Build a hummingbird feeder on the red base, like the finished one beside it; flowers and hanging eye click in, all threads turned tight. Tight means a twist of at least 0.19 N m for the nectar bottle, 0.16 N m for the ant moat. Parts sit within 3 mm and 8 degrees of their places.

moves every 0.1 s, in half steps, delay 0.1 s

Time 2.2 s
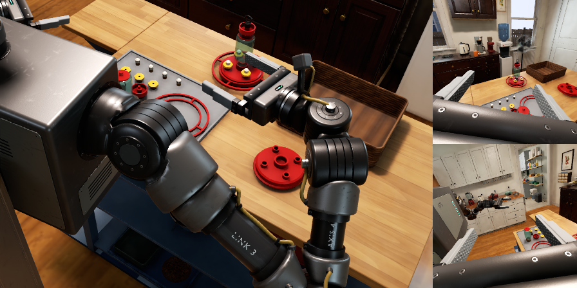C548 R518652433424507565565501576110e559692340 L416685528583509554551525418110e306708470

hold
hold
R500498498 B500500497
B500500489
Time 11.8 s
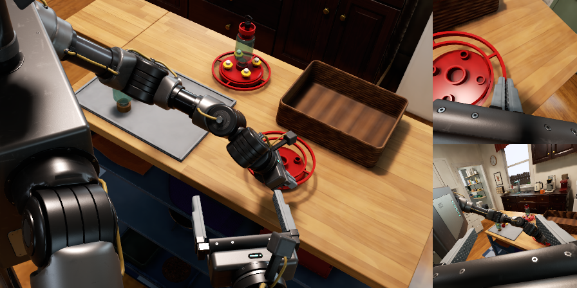C548 R522652362483507598599501517110e495692264 L571759454564575515523500403003e472709487

hold
L502506502
L507516505500502500500
L509524507500504500500
L509524505
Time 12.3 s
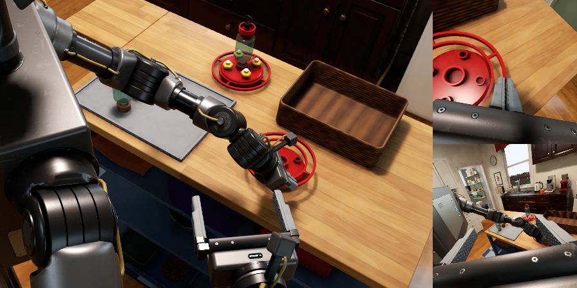C548 R522652362483507598599501517110e495692264 L572762455564575515522500402003e472708487

L505522503
L502522502
L498522502
L498520500
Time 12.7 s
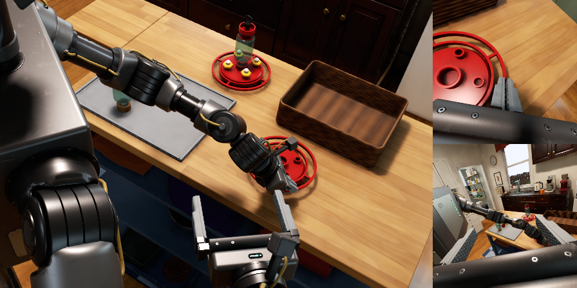C548 R522652362483507598599501517110e495692264 L573766455564575514521500402003e473708486

L498520500
L500518500
L500512500
hold
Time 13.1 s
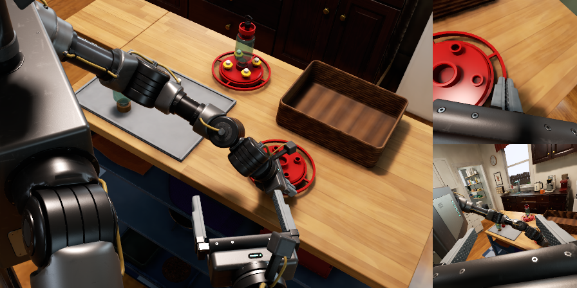C548 R522652362483507598599501517110e495692264 L573770455564575514521500402003e473709485

hold
hold
L498504500498500500511
L498498502
L498474502
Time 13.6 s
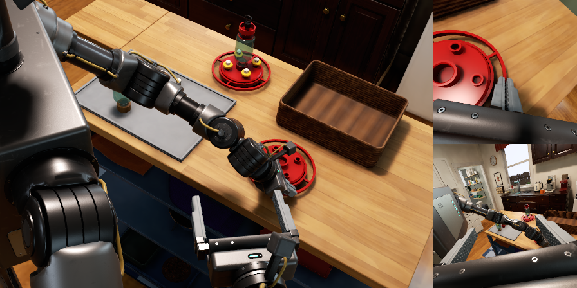C548 R522652362483507598599501517110e495692264 L573770455564575514521500402007e473709485

L497446509500502500500
L490426536500508500500e482496546
L478424569500516500505
L458432599500522500500
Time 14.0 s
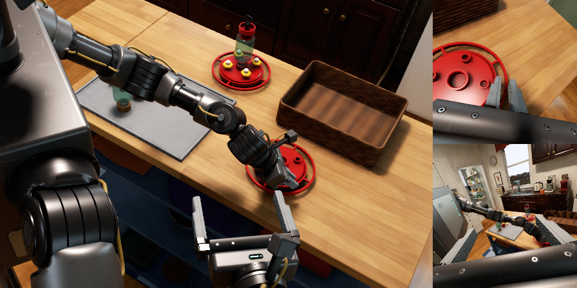C548 R523652361483507598599501517110e495692264 L572760459565575512518500402019e471708489

L438448612500526500503
L418470614500528502500
L405488606500528502500e404494600
L396500599500528502500
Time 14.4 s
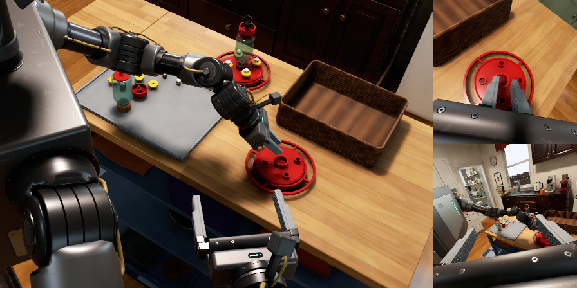C548 R522652362483507598599501517110e495692264 L559751480566575501501500400022e459707508

L391506594498526502505
L387510595498526502500
L386514593498526500500
L386516591500528500500
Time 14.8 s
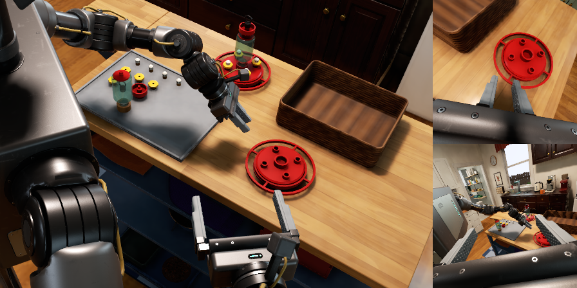C548 R522652362483507598599501517110e495692264 L541751496565576491486500401027e438704526

L386514591500528500504
L388512591500526500500
L388512591500526502503
L388514591500526502500
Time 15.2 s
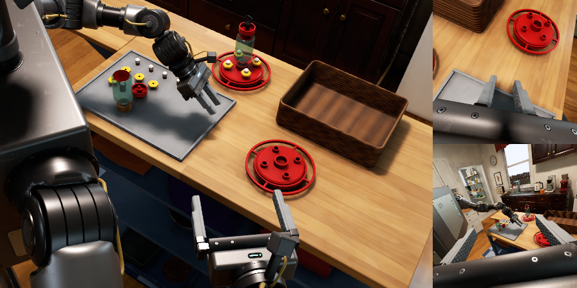C548 R522652362483507598599501517110e495692264 L517754516561576478466500406034e415697538

L388512593500526500500
L386514591498526500500
L386512591500526500504
L388512591500526502500
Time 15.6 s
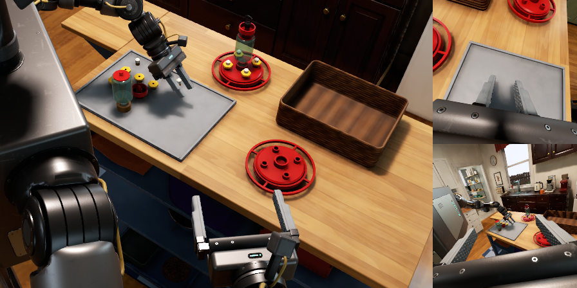C548 R522652362483507598599501517110e495692264 L495757533556576468450500413038e399686543

L390512590500526502500
L400512580500524502500
L415510570500520500503
L436508552500514500500
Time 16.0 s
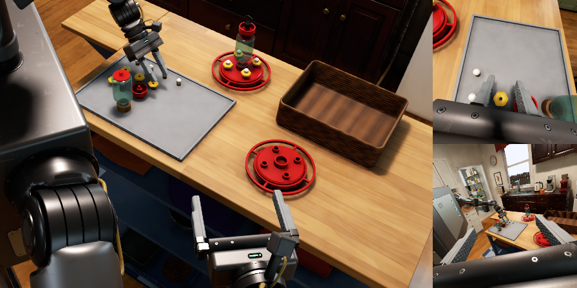C548 R522652362483507598599501517110e495692264 L474759550550576459437500423041e393678546

L452504539500510500500
L473502519
hold
hold
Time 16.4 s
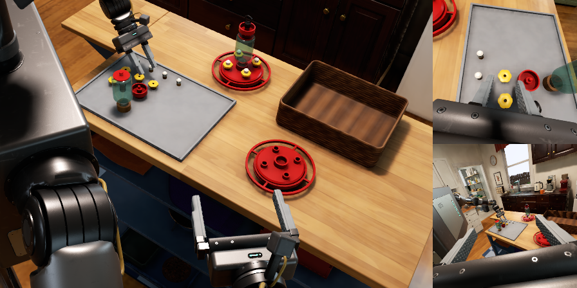C548 R522652362483507598599501517110e495692264 L466760556548576456432501426041e394676547

hold
L512516488500502502500
L524532477
L530542472
L523542478
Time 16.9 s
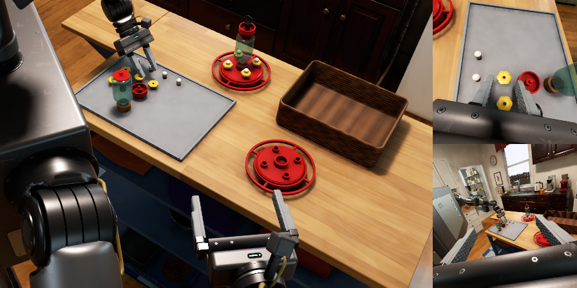C548 R522652362483507598599501517110e495692264 L468763554547577456432500427041e396678546

L514534485
L505524493500500500460
L502512498
hold
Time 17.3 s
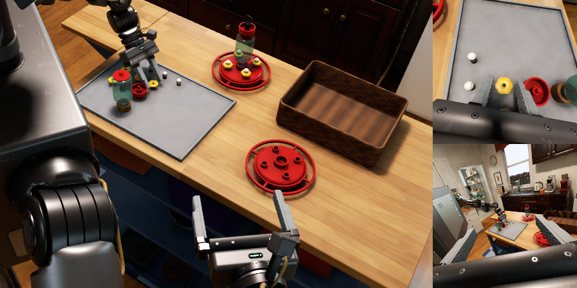C548 R522652362483507598599501517110e495692264 L471769551547577456432500427041e399683545

hold
L500498502
L502478500
L511454494500498500500
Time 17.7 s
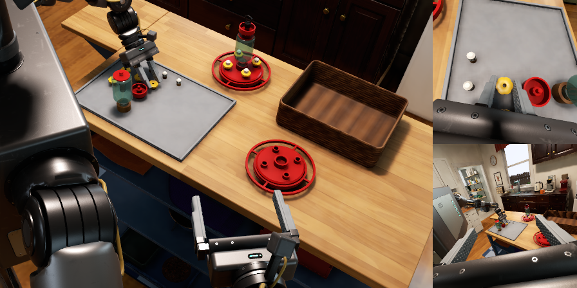C548 R522652362483507598599501517110e495692264 L471770551547577456432500427030e400683545

L538444475500496500500
L570450449500492500500
L598460432500490500500
L609464426500490500500e537528491
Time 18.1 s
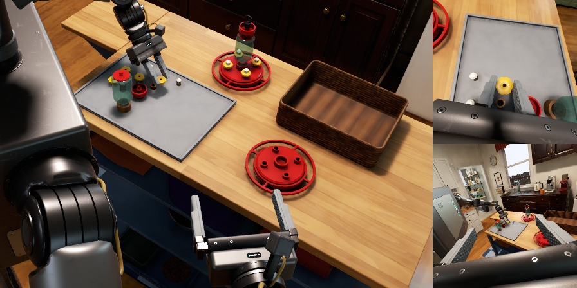C548 R522651362483507598599501517110e495692264 L480760545548577458434500425030e397680546

L615466425500488498500
L613468424500488498500
L612472422500488500500
L612476422500488500500
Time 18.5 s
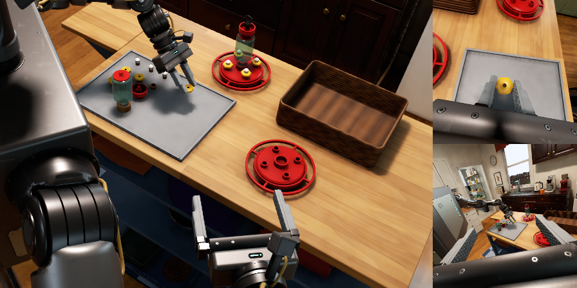C548 R522652362483508598599501517110e495692264 L502754530551577462440500420030e406685544

L616482421500488500500
L616488423500488500500
L614496423500488500500
L614502421500488500500
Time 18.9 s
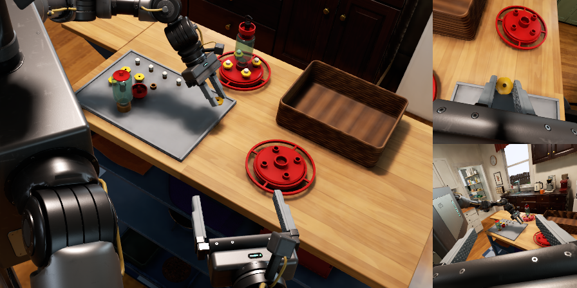C548 R522652362483507598599501517110e495692264 L524751515554577465447499415030e423691539

L614510421500488500500
L616514421500488500500
L614520421502488500500
L613520424502488498500
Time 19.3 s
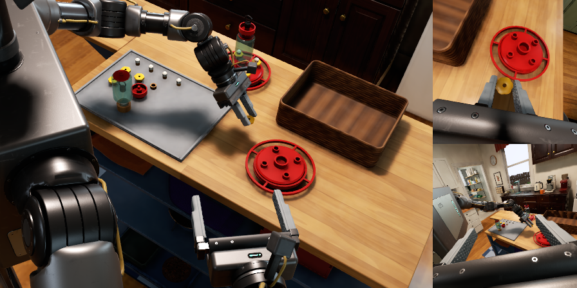C548 R522652362483508598599501517110e495692264 L544752502556577469453499412030e444696530

L603520429502488500500
L593518437500488500500
L573514451500492500500
L555512464500494498500
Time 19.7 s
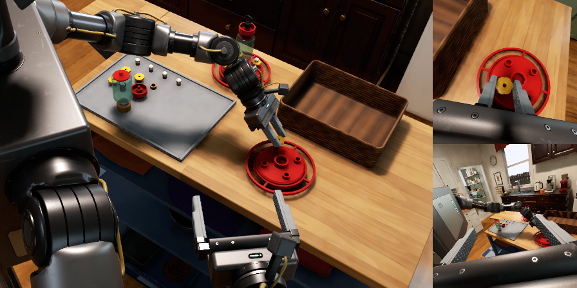C548 R522652362483508598599501517110e495692264 L566756486558577474460499408030e463697515

L531506480
hold
hold
hold
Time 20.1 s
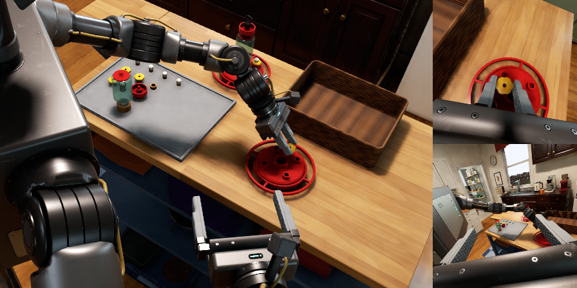C548 R522652362483507598599501517110e495692264 L572757483559576475462499408030e469696508

hold
L511506496
L525510490
L532512486502500500500
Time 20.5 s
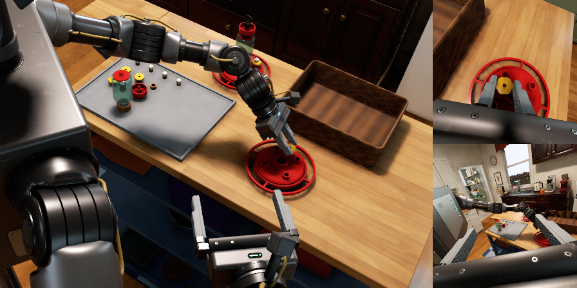C548 R522652362483507598599501517110e495692264 L573758482559576475462499408030e470696508

L530512489
L521512492
L511510496500498500500
L504512499
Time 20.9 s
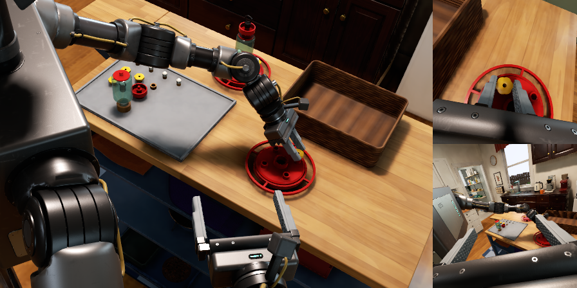C548 R523652362483507598599501517110e495692264 L578760480559577476462500408030e476694502

L500514500
L500518500
L500520500
L500520500
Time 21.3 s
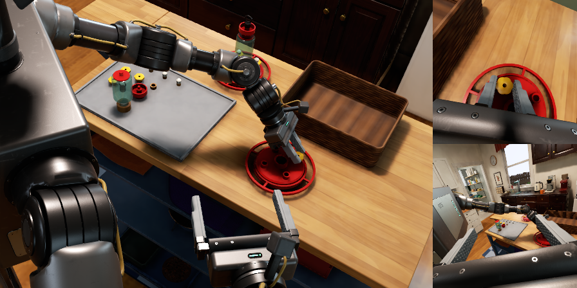C548 R522652362483507598599501517110e495692264 L578763480560577476463500407030e477694500

L498520500
L498522500
hold
hold
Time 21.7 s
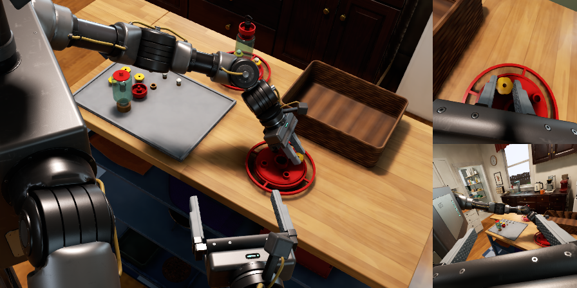C548 R521651362483507598599501517110e495692264 L579764480561576476463500407030e477694499

hold
L498510500
L498502500501500504510
L498500500501500504508
hold
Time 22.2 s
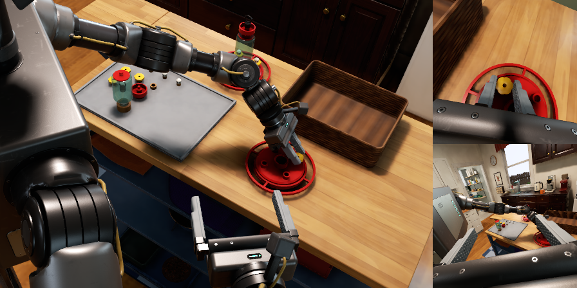C548 R522652362483507598599501517110e495692264 L579764480560576476463500407030e477694499

hold
hold
hold
hold
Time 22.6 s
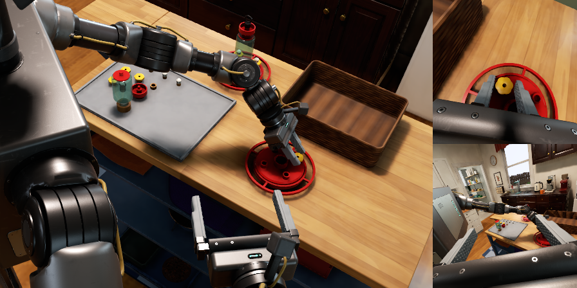C548 R522652362483507598599501517110e495692264 L578764480559577476463500407038e477694499

hold
L500496502
L496474503
L487454508
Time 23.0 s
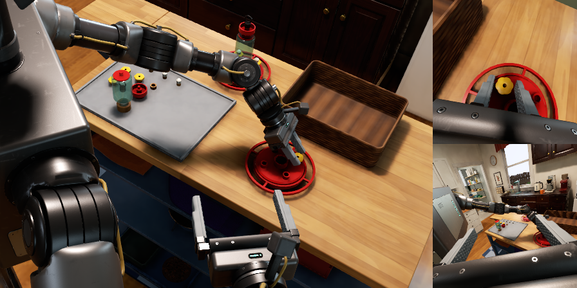C548 R522652362483507598599501517110e495692264 L578764480559577476463500407038e477694499

L459454532500498500500e448514560
L425472558500496500500e418526579
L400486578500494500500e396530589
L391488584500494500500
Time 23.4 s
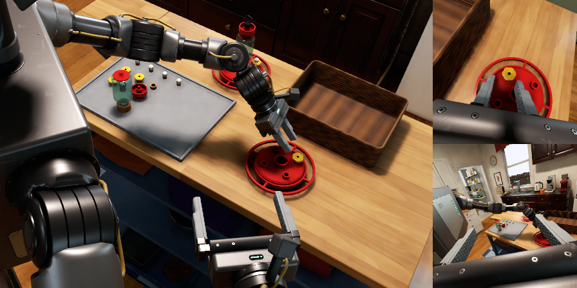C548 R523652362483507598599501517110e495692264 L569756487560577478464500407038e469696509

L389490584498494500500
L389490584498494500500
L387492583500494500500
L389490582500494500500
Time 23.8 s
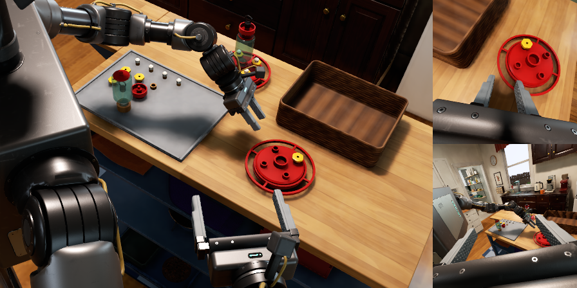C548 R522652362483507598599501517110e495692264 L548754504561577480469500405038e447699526

L389490584500494500500
L389490586498494500500
L389492584498494500500
L389490584500494500500
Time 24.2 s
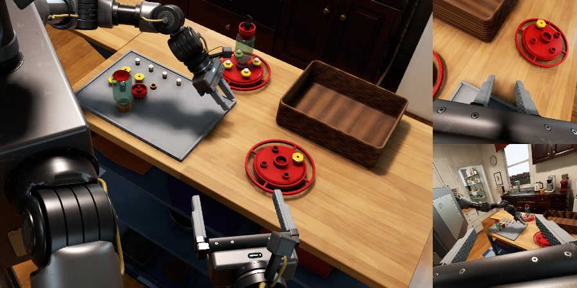C548 R522652362483507598599501517110e495692264 L526752520562577483473500404038e425696537

L389490582500494500500
L390490582500494500503
L390490582500492500500
L390492582500492500500
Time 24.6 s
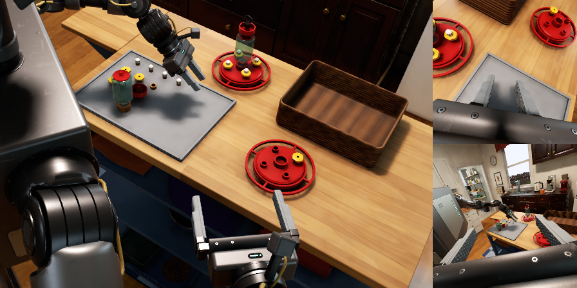C548 R522652362483507598599501517110e495692264 L507750534562577485477500403039e403688543

L386498579500494502500
L383504575500494502500
L380512568500494500500
L378522560500492500500
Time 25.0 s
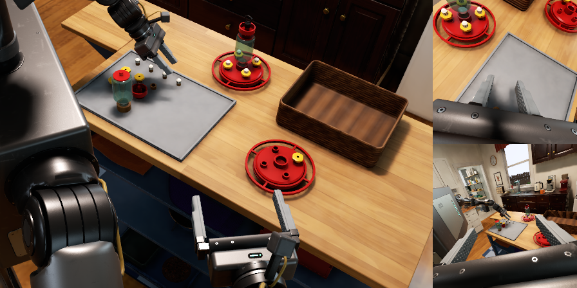C548 R522652362483507598599501517110e495692264 L483750551562577489482500402041e384676545

L382534547500492500500
L392542533500494500500
L414542517500496500500
L435536509500496500500
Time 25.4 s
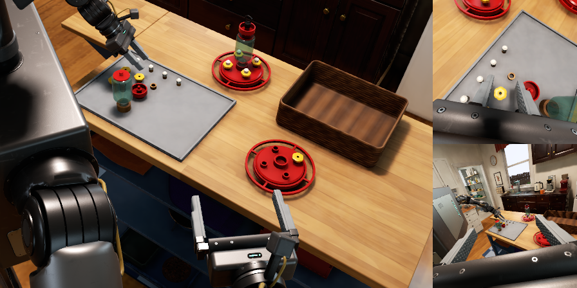C548 R522652362483507598599501517110e495692264 L463755559563577491486500401041e372665544

L464522504
L486510500
hold
L500500500
hold
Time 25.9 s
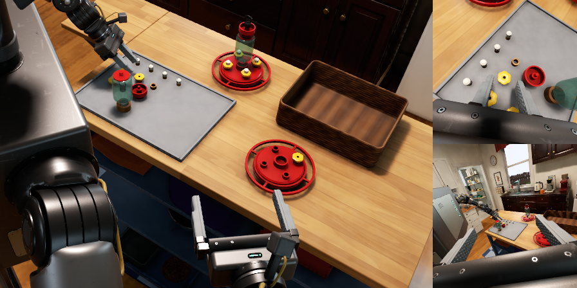C548 R522652362483507598599501517110e495692264 L454760560563577492488500401041e370662543

hold
hold
hold
L500498500
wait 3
L514518498
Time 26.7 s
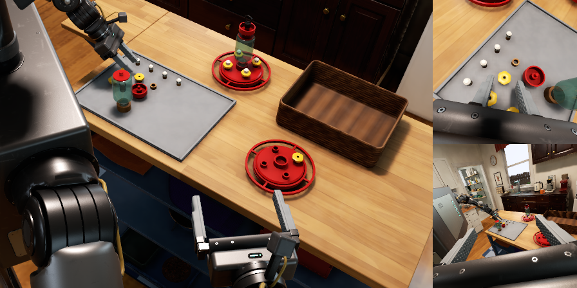C548 R522652362483507598599501517110e495692264 L454760560563577492488500401041e369662543

L526534496
L533544494
L528540497
L518532497
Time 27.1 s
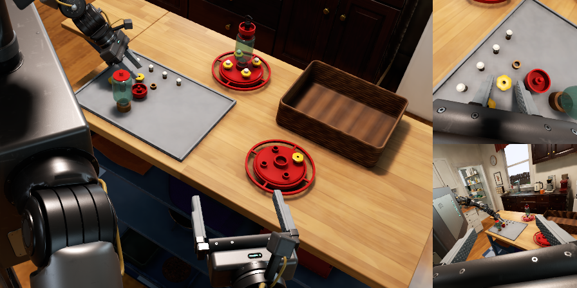C548 R522652362483507598599501517110e495692264 L459766560563577492488500401041e372669543

L508524499500500500460
hold
hold
hold
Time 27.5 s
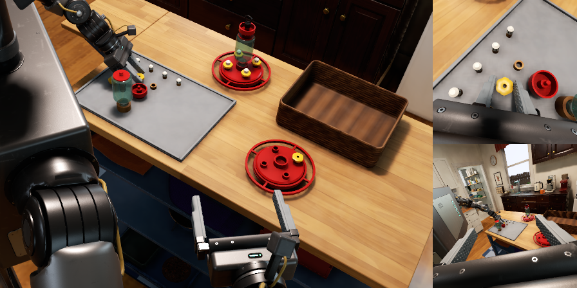C548 R522652362483507598599501517110e495692264 L460770559563577492487500401031e374675542

L500496500
L502474500
L505448495
L519420482500502500500
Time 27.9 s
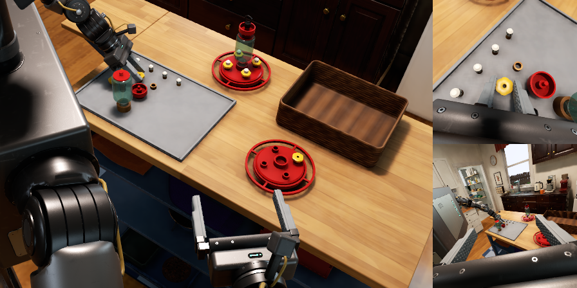C548 R522652362483508598599501517110e495692264 L461767559563577492488500401031e374674542

L535408468500506500500
L556402450500508500500
L570412437500510500500
L586434424500510500500
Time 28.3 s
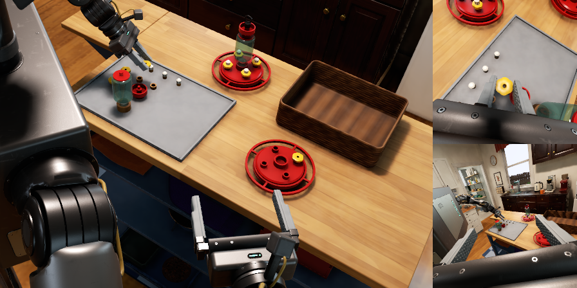C548 R522652362483507598599501517110e495692264 L468750552563577490484500401031e372664544

L597460416500512500500
L602486409498510500500
L606500408498510500500
L607512406500510500500
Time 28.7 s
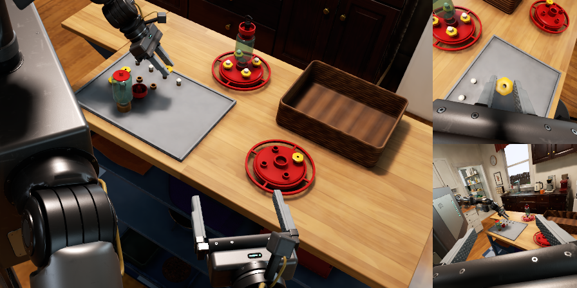C548 R522652362483508598599501517110e495692264 L487743536562577485478500403031e381672545

L604516409500510500500
L604520407500510500500
L604520409500508500500
L602522409500508500500
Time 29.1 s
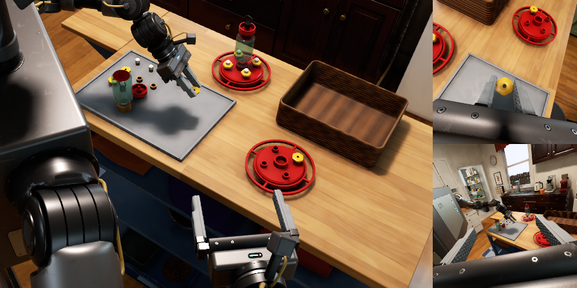C548 R522652362483508598599501517110e495692264 L504746521561577482472500404031e401688543

L602520409500508500500
L604520409500510500500
L604520409502510500500
L604520409500510500500
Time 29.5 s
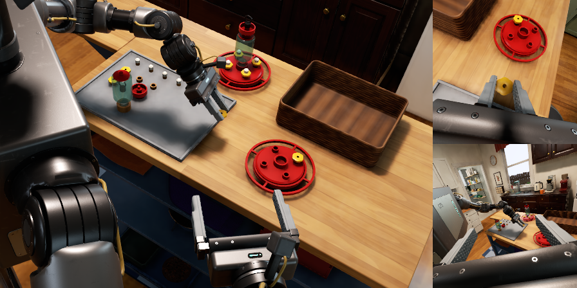C548 R522652362483508598599501517110e495692264 L527750501560577477465499406031e423698535

L602520409500508500500
L600518411500508500500
L598518412502508500500
L589516419500508500500
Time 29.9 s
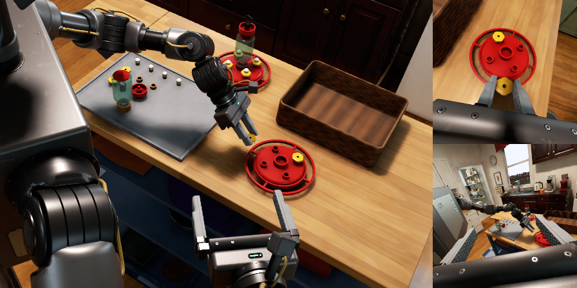C548 R522652362483508598599501517110e495692264 L547754483558577474459499409031e445702524

L575514432500506498500
L558510449500504498500
L540508465
L521504482500502500500
